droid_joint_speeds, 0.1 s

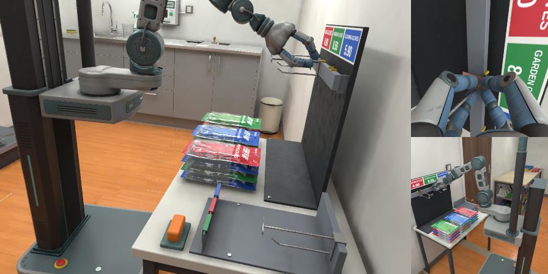R joints -2 -5 3 122 11 -6 51, 760 3 385, 88 -9 -47, 26 -72 64, 15, tips 0 -18 158, 16 0 157, 0 17 157, -19 0 157. Torso joints 574. Base. Camera 525 -979 489, -8 92 -38, 99 11 7

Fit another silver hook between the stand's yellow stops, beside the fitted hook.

[0.00, 0.00, -0.12, -0.10, 0.00, 0.22, -0.04, 0.77, 0.000, 0.015, 0.006, 0.000, 0.000, 0.000, 0.000, 0.000, 0.000, 0.021, 0.000, 0.004, 0.000, 0.000, 0.000, 0.00]
